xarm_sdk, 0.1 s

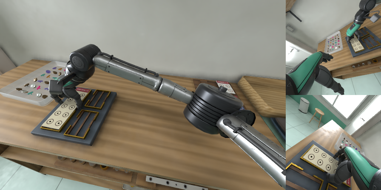R 526 221 37, 1 8 -100, 26 96 8, 35, tips 15 13 124, 15 83 125, 6 43 69, -9 41 60, -21 40 55. L 333 396 201, 0 0 -100, -100 0 0, 96, tips 15 12 123, 21 -106 124, 4 -106 125, -13 -107 122, -28 -104 102. Base. Head -6 26. Camera 222 -9 354, 72 -9 -69, -10 -99 3
right.set_servo_cartesian([526.1, 221.5, 37.3, 175.4, -0.8, 164.6])
right.set_gripper_position(309)
right.move_thumb(14.9, 13.1, 124.0)
right.move_index(14.8, 82.6, 125.4)
right.move_middle(6.1, 43.5, 68.6)
right.move_ring(-9.5, 41.3, 60.4)
right.move_little(-21.2, 40.3, 54.9)
left.set_servo_cartesian([333.2, 396.1, 200.5, 179.8, 0.2, -90.0])
left.set_gripper_position(850)
left.move_thumb(15.0, 12.0, 123.1)
left.move_index(21.1, -105.7, 124.2)
left.move_middle(4.0, -106.2, 125.3)
left.move_ring(-12.6, -106.9, 121.5)
left.move_little(-28.1, -104.4, 102.2)
base.move(0.0, 0.0, 0.0)
head.move(-6.0, 26.0)

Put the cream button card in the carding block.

right.set_servo_cartesian([526.1, 221.2, 35.7, 178.1, -0.4, 164.6])
right.set_gripper_position(177)
right.move_thumb(14.9, 16.9, 124.2)
right.move_index(15.0, 78.5, 125.3)
right.move_middle(6.1, 43.4, 69.4)
right.move_ring(-9.6, 41.2, 60.7)
right.move_little(-20.7, 39.7, 55.2)
left.set_servo_cartesian([333.2, 395.9, 200.7, 179.8, 0.2, -90.0])
